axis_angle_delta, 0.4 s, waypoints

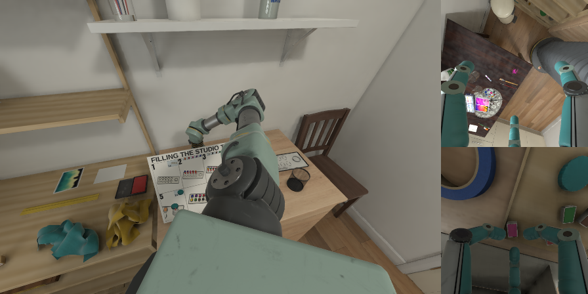R 306 -593 35, 0 1 -100, -93 -36 0, 33, tips 0 -24 132, 21 12 133, -21 12 133. L 397 389 466, 0 0 -100, 0 -100 0, 142, tips 0 82 147, 71 -41 147, -71 -41 147. Base. Head -74 42. Camera 46 -82 682, 20 -71 -67, -96 -27 0

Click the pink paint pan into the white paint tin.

right position: 0.5 0.2 -2.0; rotation: -0.08 0.00 1.00 3.3; gripper: 3.3; thumb: 0.0 0.0 0.0; index: 0.0 0.0 0.0; middle: 0.0 0.0 0.0
left position: 0.1 0.0 0.0
base: 0.0 0.0 0.0
